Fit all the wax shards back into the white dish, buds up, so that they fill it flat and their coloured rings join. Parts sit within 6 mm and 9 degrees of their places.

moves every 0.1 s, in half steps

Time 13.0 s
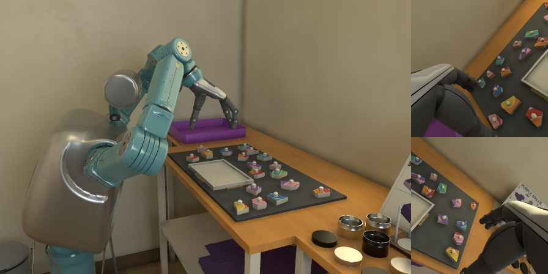C516 R505561496500600500598500521096t515488623i521606624m504606625e464563442 L482567613500600500402500479096t515512623i521394624m504394625e431549670

hold
Lm500502500
Li498500500m500519499
Li496500500m500544485
Li495500500m501555462
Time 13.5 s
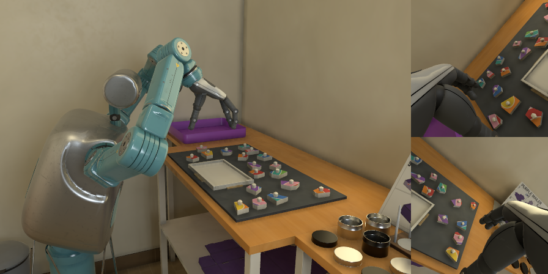C516 R505561496500600500598500521096t515488623i521606624m504606625e464563442 L482567613500600500402500479085t515512623i518395624m504428617e431549670

Lm502540457
Li498500500m502517469
Lm501504487
Lm500501494
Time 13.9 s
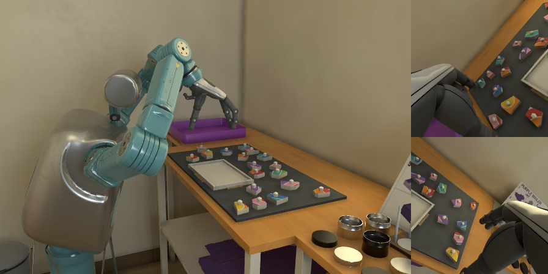C516 R505561496500600500598500521096t515488623i521606624m504606625e464563442 L482567613500600500402500479072t515512623i516395624m506456579e431549670

Lm500500496
R500496500 L500496500
R498488499e507496504 L498488499e508498498
R496476499e510488506 L496476499m500500499e512492497
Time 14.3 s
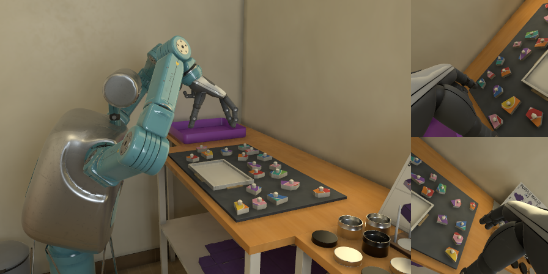C516 R505560496500600500598500521096t515488623i521606624m504606625e465563442 L482566613500600500402500479072t515512623i516394624m506456575e432549669

R496464499e508476506 L496464499500500498500e509482496
R496456499500500498500e504466507 L496456501e507474494
R498448500e502460510 L498448500e504468491
R500444500e503456514 L500444500e503464487
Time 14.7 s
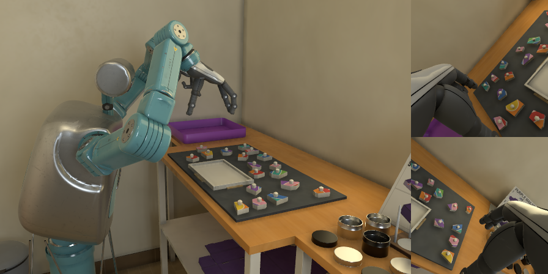C516 R504549496501600500598499521096t515488623i521606624m504606625e466556444 L481555613501600500402501479072t515512623i516394624m506456574e433544668

R500446500e501456512 L500446498e499462488
R498454500e496458507 L500454500e496464491
R498460500e493462504 L500460500e496468493
R500464500e493464504 L500464500e496470493
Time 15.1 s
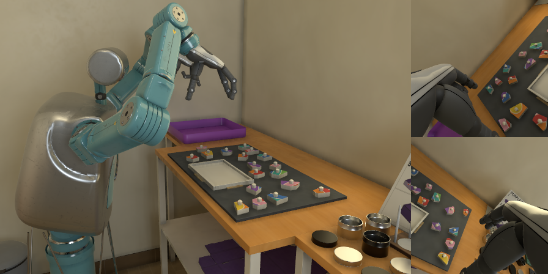C516 R503539496501600500598499521096t515488623i521606624m504606625e465547446 L480545613501600500402501479072t515512623i516394624m506456574e433536666

R502466500e494468501 L500466500e495470495
R500458500e495462505 L500460500e496466493
R500458500e493460504 L500458500e494464493
R500458500e493460504 L500458500e494464493
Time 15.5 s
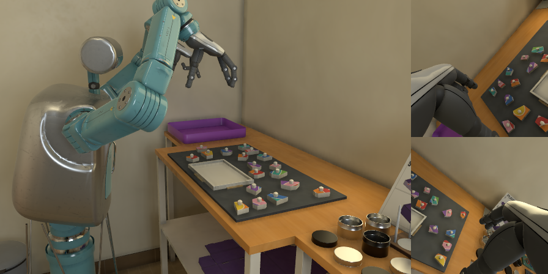C516 R504531496501600500598499521096t515488623i521606624m504606625e464539447 L480537613501600500402501479072t515512623i516394624m506456574e432529664

R502458500e493460504 L502458500e496464493
R500454500e493456506 L502454500e496462491
R500456502e493458506 L500456500e496464491
R502460501e495462505 L500460502e496468493
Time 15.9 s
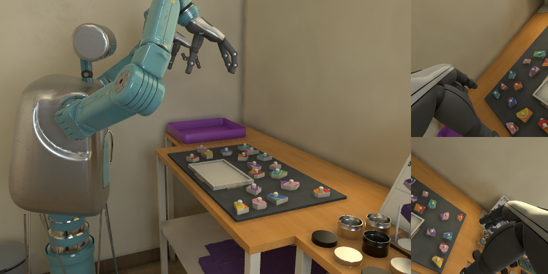C516 R504521496501600500598499521096t515488623i521606624m504606625e463530448 L481528613501600500402501479072t515512623i516394624m506456574e431521663

R504460499e495462505 L502460501e498468492
R502458500e495460505 L502458500e498464490
R500458502e493458506 L502458500e499466490
R502462501e495462505 L502462501e501470489
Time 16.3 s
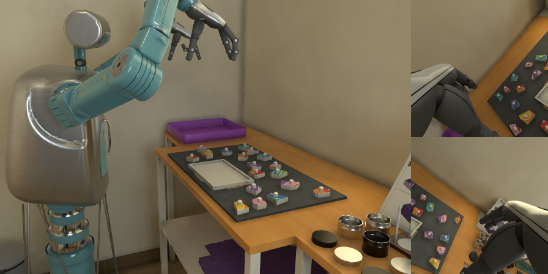C516 R504513496501600500598499521096t515488623i521606624m504606625e462522449 L481519613501600500402501479072t515512623i516394624m506456574e430514661

R504468501e495466503 L502468501e502474491
R504476499500500502500e494470500 L502476501e503480495
R502486500e496480499 L502486500500500502500e507492494
R502496501 L502496500e511504493
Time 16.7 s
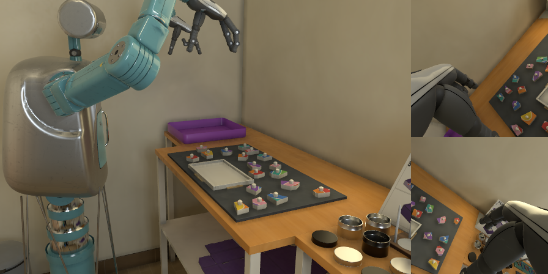C516 R504508496500600500598500521096t515488623i521606624m504606625e461516450 L481515613500600500402500479072t515512623i516394624m506456574e431511660

Le504506499
hold
hold
hold
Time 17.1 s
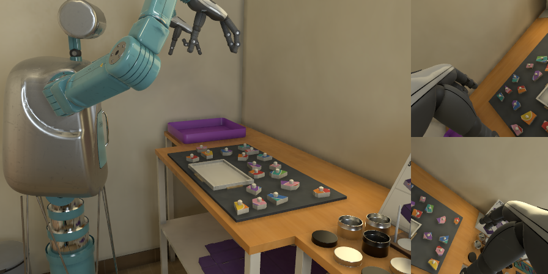C516 R505508496500600500598500521096t515488623i521606624m504606625e461516450 L481515613500600500402500479072t515512623i516394624m506456574e432511659

hold
B501498495
B504494484
B508488471
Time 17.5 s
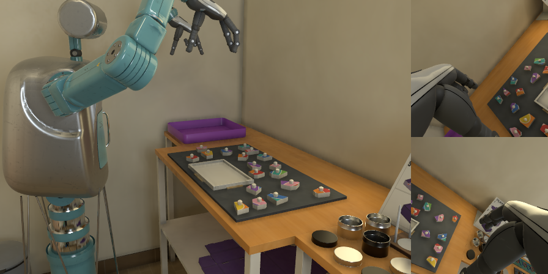C516 R504508491500600500598500518096t515488623i521606624m504606625e460516447 L485515609500600500402500482072t515512623i516394624m506456574e435511657

B512483459
B515479449
B517475440
B518472432
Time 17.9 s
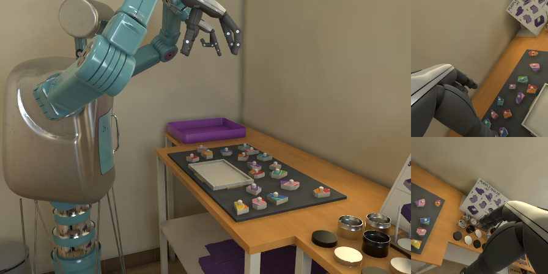C516 R502508462500600500600500502096t515488623i521606624m504606625e451516428 L502515581500600500400500498072t515512623i516394624m506456574e458511639

B519470427
B519469425
B519469426
B519470428
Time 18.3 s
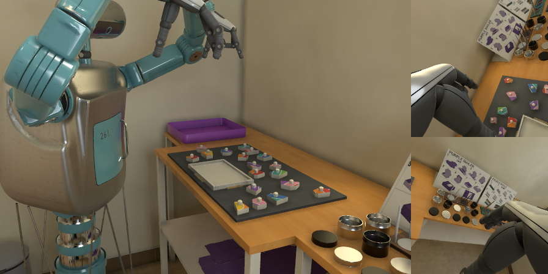C516 R489509423500600500598500479096t515488623i521606624m504606625e432516402 L516515539500600500402500521072t515512623i516394624m506456574e486511606

B518472432
B516475439
B514479448
B511483459
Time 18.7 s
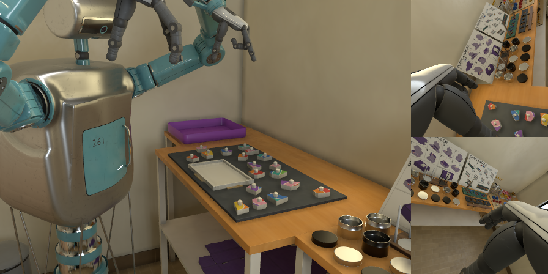C516 R473509395500600500593500462096t515488623i521606624m504606625e412516383 L520515505500600500407500538072t515512623i516394624m506456574e504511574

B508488471
B504494483
hold
hold
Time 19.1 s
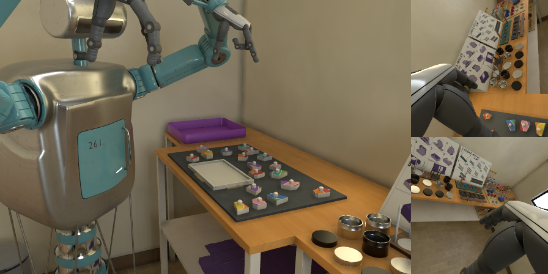C516 R468508389500600500591500458096t515488623i521606624m504606625e405516379 L520515497500600500409500542072t515512623i516394624m506456574e508511563

hold
L501500498
hold
hold
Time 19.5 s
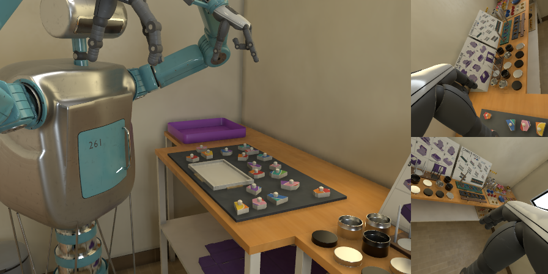C516 R468508389500600500591500458096t515488623i521606624m504606625e405516379 L521515497500600500409500542072t515512623i516394624m506456574e508511564

hold
L506508507t500496501i500504501e498498515
L513522517t500490501i500509501e496500534
L526544539500498500500t500489501i500512501e493508568
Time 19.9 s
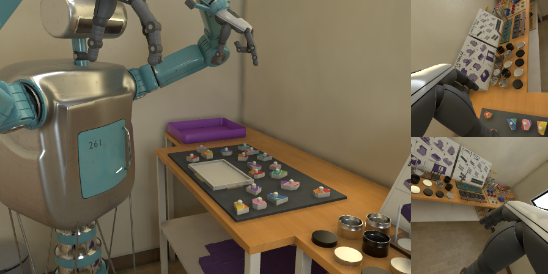C516 R468508389500600500591500458096t515488623i521606624m504606625e405516379 L522518499500600500409500542061t515505624i516402625m506456574e508511567

L541566555t500487500i500513500e489520592
L553586569500496500500t500488500i500513500e489544600
L556598574500496500500t500488500i500513500e489564594
L557600576500496500500t500487500i500513500e485568585
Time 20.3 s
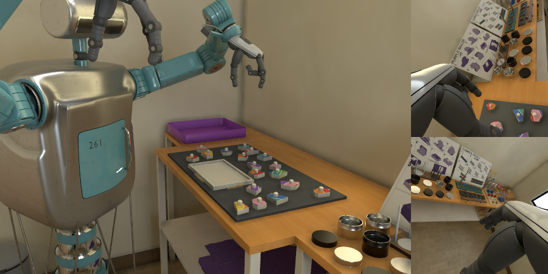C516 R468508389500600500591500458096t515488623i521606624m504606625e405516379 L533536514500600500408500539038t515490624i516419625m506456574e506519586

L557600576500496500500t500488500i500512500e476562583
L554600575500496500500t500490500i500512500e469564574
L554600573500496500500t500491500i500504500
L553598571t500492500i500504500
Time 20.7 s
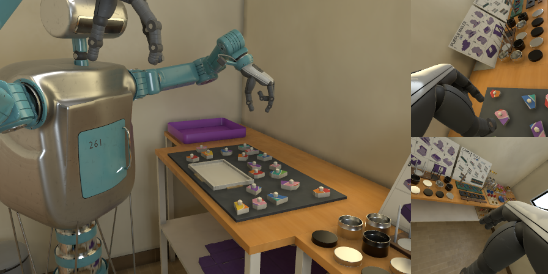C516 R468508389500600500591500458096t515488623i521606624m504606625e405516379 L545557529500600500407500537020t515478624i516430625m506456574e500532602

L553600569500496500500t500499500i500504500
L550600568500496500500t501490498i501515497m500500498
L548600566500496500500t500499500i499500500m500501500
L547600562500496498500t501488498i501508498m500500499
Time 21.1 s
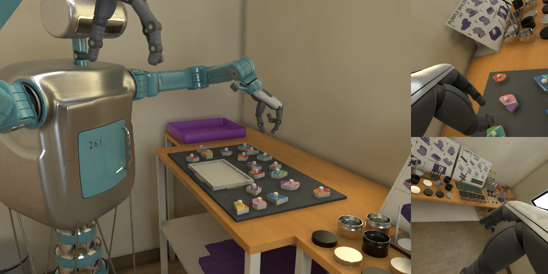C516 R468508389500600500591500458096t515488623i521606624m504606625e405516379 L555578543499600500406499534010t516472624i516437624m506457573e492540611

L546600558500496498500t499502501i499495502m500500501
L541600555500496500500i499496501
L538598552500496500500
L532590545500496498500
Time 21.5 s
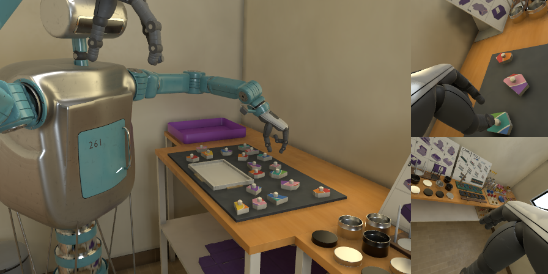C516 R468508389500600500591500458096t515488623i521606624m504606625e405516379 L564599555499600500405499532013t515473625i515434625m506456574e489544614

L525578535
L516556521
L509532510500498500500
L503514503
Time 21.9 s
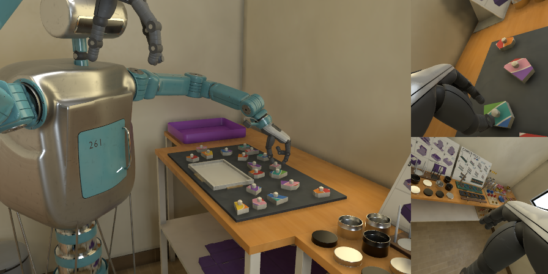C516 R468508389500600500591500458096t515488623i521606624m504606625e405516379 L567610559500600500405500531013t515473625i515433625m506456574e489547613

hold
hold
hold
L498504499502500500500
L498508499
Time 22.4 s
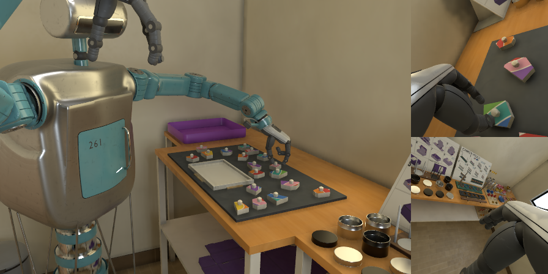C516 R468508389500600500591500458096t515488623i521606624m504606625e405516379 L567610559500600500405500530013t515473625i515433625m506456574e489548613

L498512499
L500512500
L500510500
hold
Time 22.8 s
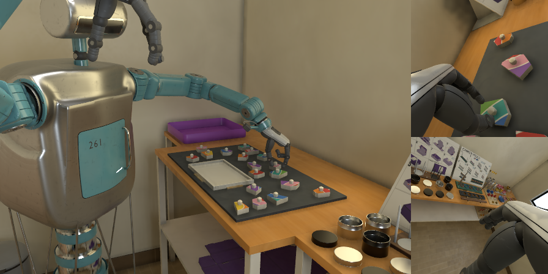C516 R468508389500600500591500458096t515488623i521606624m504606625e405516379 L566612559500600501405500530013t515473625i515433625m506456574e490548613

hold
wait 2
L500502500
L502506500e500496500
L500510500e500498500
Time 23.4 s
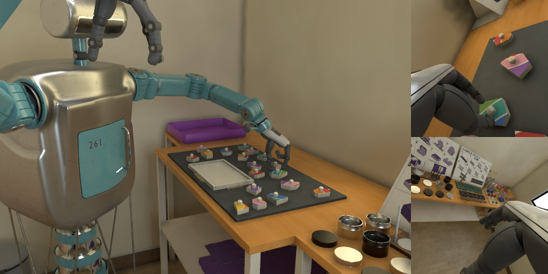C516 R468508389500600500591500458096t515488623i521606624m504606625e405516379 L566613559500600501405500530013t515473625i515433625m506456574e490548613

L500510500e500498500
L500512500
L502512500
L500512500
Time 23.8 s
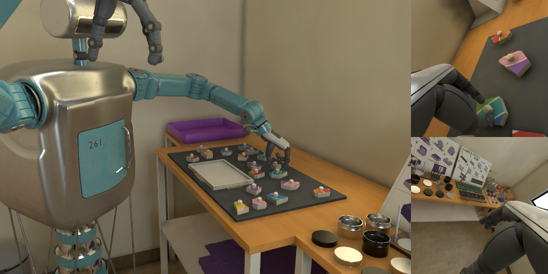C516 R468508389500600500591500458096t515488623i521606624m504606625e405516379 L566616559500600501405500530013t515473625i515433625m506456574e490548612

L500512500
L500512500
L500512500
L500500500
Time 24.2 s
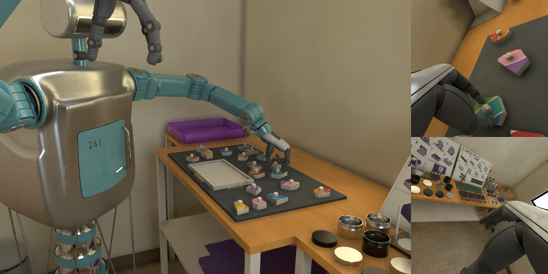C516 R468508389500600500591500458096t515488623i521606624m504606625e405516379 L567617558500600500405500530013t515473625i515434625m506456574e491549612

hold
hold
hold
hold
hold
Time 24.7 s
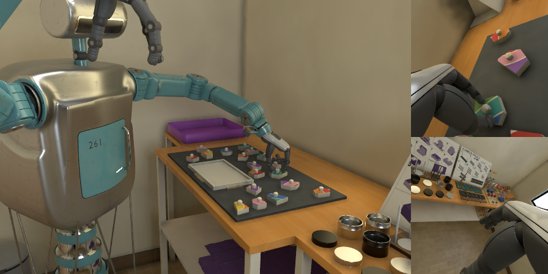C516 R468508389500600500591500458096t515488623i521606624m504606625e405516379 L567617558500600501405500530013t515473625i515434625m506456574e491549612

L499500502498500500500t500494500i500504500
L497498503t500493500i500505500
L499498502i500505500
Lt500494500i500505500
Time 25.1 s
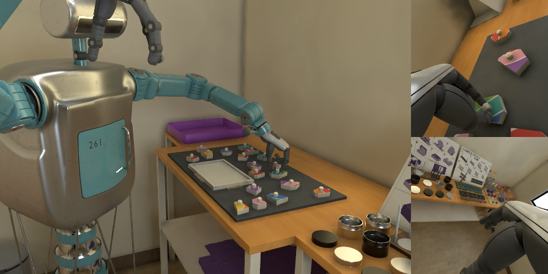C516 R468508389500600500591500458096t515488623i521606624m504606625e405516379 L566617559500600500405500530005t515467625i515438626m506457574e490548613

Lt500495500i501505500
Lt500495500i501506500
Lt500497499i500503499
Lt501493497i501507497m500500498
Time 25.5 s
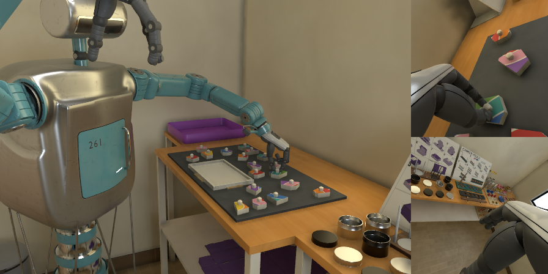C516 R468508389500600500591500458096t515488623i521606624m504606625e405516379 L566616559500600500405500530001t515465625i516441626m506456574e490548613

Li501507497m500500497
Lt501491497i501508497m500500497
L500494500i501508498m500500497
L500486500m500500497
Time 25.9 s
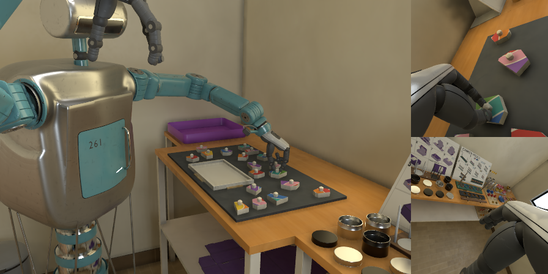C516 R468508389500600500591500458096t515488623i521606624m504606625e405516379 L566616559500600500405500530000t515464624i516441625m506456570e490548613

L500474500m500500497
L498466500i502509498m500500497
L489462497500504500500m500500497
L475462492500508500500t501491498m500500497
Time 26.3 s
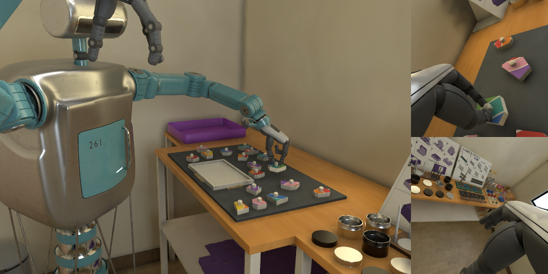C516 R468508389500600500591500458096t515488623i521606624m504606625e405516379 L565609558500600500405500532000t515464624i516442626m506456567e489547614

L449462480500514500500
L422468470500522500500i501509497m500500497
L402482463500530500500
L391494460500532500500
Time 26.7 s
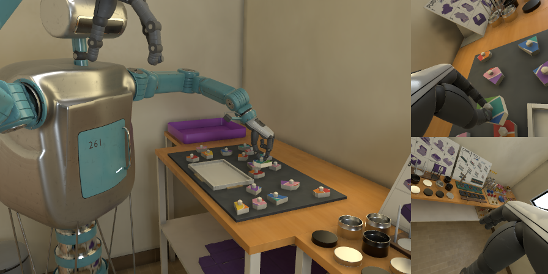C516 R468508389500600500591500458096t515488623i521606624m504606625e405516379 L548603552501600500412501548000t515464625i516442626m506456563e482544619

L395504461500532502500
L407510466499528502500
L434516476499520502500
L461522485500512500500
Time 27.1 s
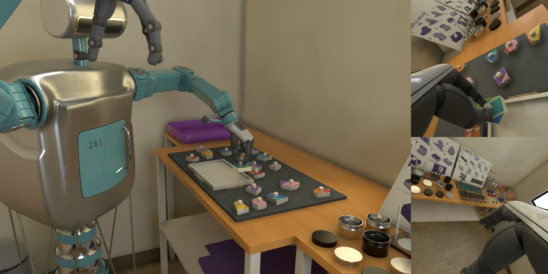C516 R468508389500600500591500458096t515488623i521606624m504606625e405516379 L531605546500600500422501562000t515464625i516442626m506456563e477542623

L484526494
L495526497500502502500
L500516500
hold
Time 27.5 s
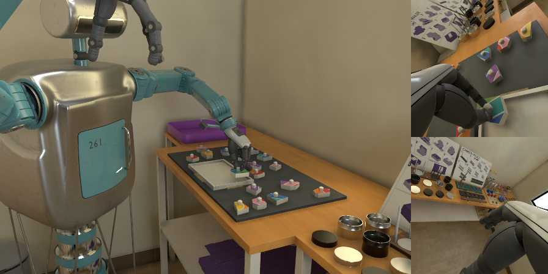C516 R468508389500600500591500458096t515488623i521606624m504606625e405516379 L530610545500600500423500563000t515464625i516442626m506456563e477543623

L500500500
hold
L500500500
L502500501498498499500
L505502503495494497500
L503502503495492495500
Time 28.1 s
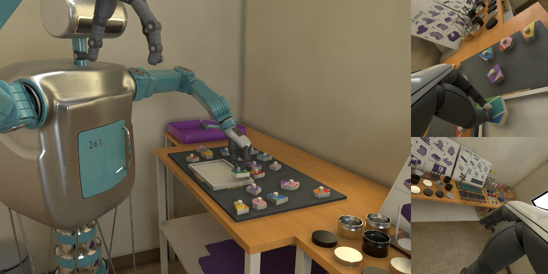C516 R468508389500600500591500458096t515488623i521606624m504606625e405516379 L530610546501600498421502561000t515464625i516442626m506456563e477543623

L500504502495496495500
L500506500
L500508500498500499500
L500510500
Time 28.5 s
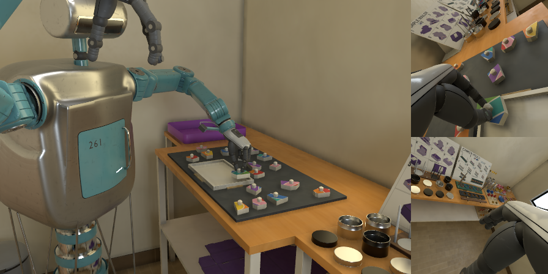C516 R468508389500600500591500458096t515488623i521606624m504606625e405516379 L530611546503600496420505560000t515464625i516442626m506456563e476543624

L500512500
L501510498
L504510499t502491497m500499499
L504510499
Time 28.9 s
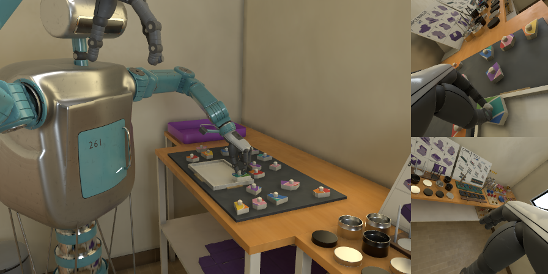C516 R468508389500600500591500458096t515488623i521606624m504606625e405516379 L531614545503600496420505560001t516464625i516442626m506455563e477543623

L502510500
L502508500
hold
hold
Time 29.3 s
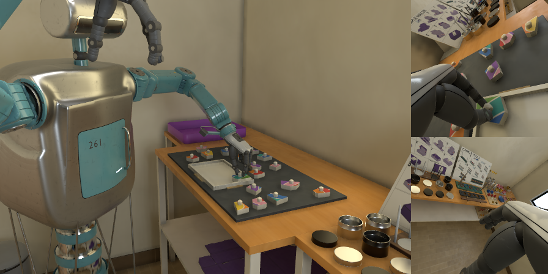C516 R468508389500600500591500458096t515488623i521606624m504606625e405516379 L531615545503600496420505560001t516464625i516442626m506455562e477544623

hold
Lt501495499i500504499
L500500500500502500500t500499500i500501500
Lt500501500i500499500
L500500500t500502500i500499500
L500498500t500502500i500498500
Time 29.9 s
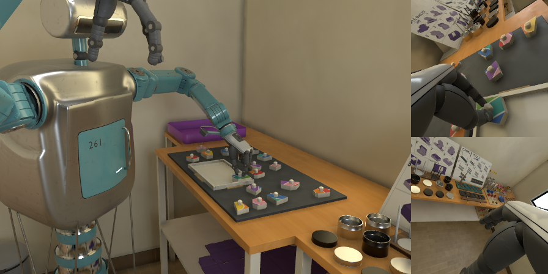C516 R468508389500600500591500458096t515488623i521606624m504606625e405516379 L531615545503600496421505561004t515466625i516440626m506455562e477544623

L500496500t500503500i500497500
L500492500t500507499i499492499m500501504
L500486498t500508499i499492499
L504478491t500506500m500501508
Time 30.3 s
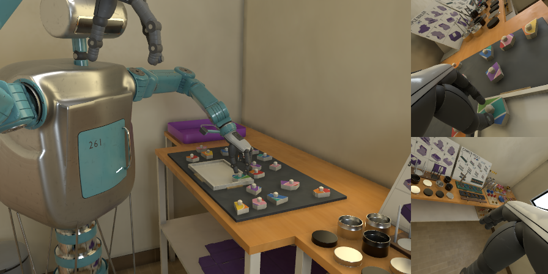C516 R468508389500600500591500458096t515488623i521606624m504606625e405516379 L531613545503600496421505561012t515472624i516434625m507456565e477543623

L512470481502502500500m500500505
L526466458502506500500m500500503
L539470436502512501500m500500502
L549480419502516501500m500500502e573518440
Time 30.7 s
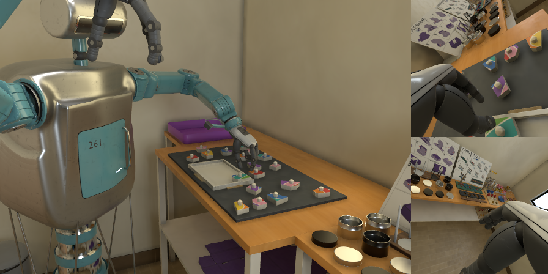C516 R468508389500600500591500458096t515488623i521606624m504606625e405516379 L536607537503600497424504564017t515475625i515431625m507456570e484546618

L553492410502518501500m500500502
L557498407504518501500m500500502
L555502407504518501500m500500502
L552506414502518501500
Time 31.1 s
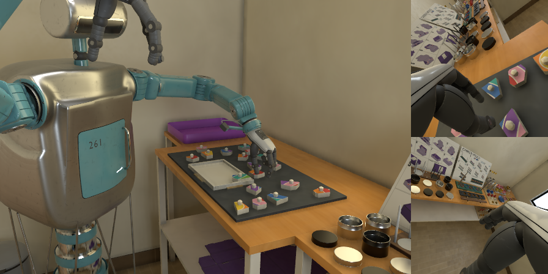C516 R468508389500600500591500458096t515488623i521606624m504606625e405516379 L548606518501600499433501574017t515475625i515431625m507457573e500549602

L545514424502514501500
L532524448502510500500
L517532471
L508524490500502498500
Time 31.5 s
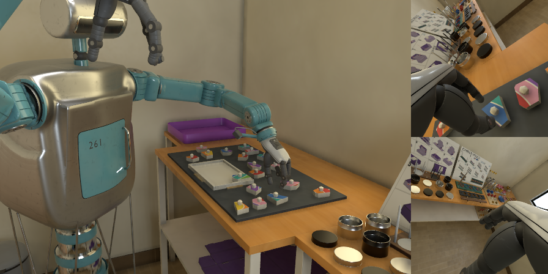C516 R468508389500600500591500458096t515488623i521606624m504606625e405516379 L555611507500600501439499579017t515475625i515431625m507457574e506553589

hold
hold
hold
L498512500498500500500t500494500i500505500
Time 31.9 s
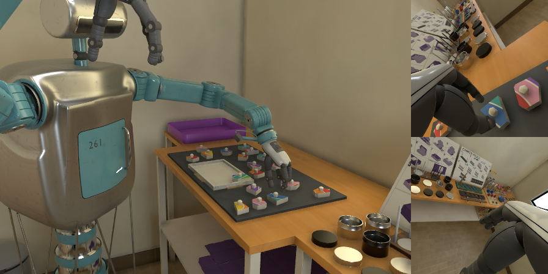C516 R468508389500600500591500458096t515488623i521606624m504606625e405516379 L555612506501600500439500579016t515475625i515431625m507457574e506553588

L498524500
L500524500t500494500i500505500
L500516500t500495500i500505500
L500508500t500495500i500505500
